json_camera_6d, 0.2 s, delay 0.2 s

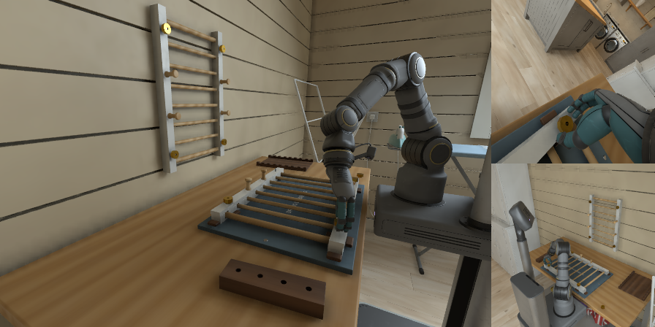R 205 122 519, 2 93 37, -22 37 -90, 37, tips 12 15 105, 20 64 105, 5 64 105. Base. Camera 309, 0 -97 -24
{"arm": {"position": [0.205, 0.122, 0.519], "rotation": [0.976, 0.063, -0.207, -0.215, 0.369, -0.904], "gripper": 0.037, "thumb": [0.012, 0.015, 0.105], "index": [0.020, 0.064, 0.105], "middle": [0.005, 0.064, 0.105]}, "base": [0.000, 0.000, 0.000]}

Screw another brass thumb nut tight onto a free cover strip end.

{"arm": {"position": [0.206, 0.124, 0.523], "rotation": [0.702, -0.167, 0.692, 0.705, 0.303, -0.641], "gripper": 0.037, "thumb": [0.012, 0.014, 0.105], "index": [0.020, 0.064, 0.105], "middle": [0.005, 0.064, 0.105]}, "base": [0.000, 0.000, 0.000]}
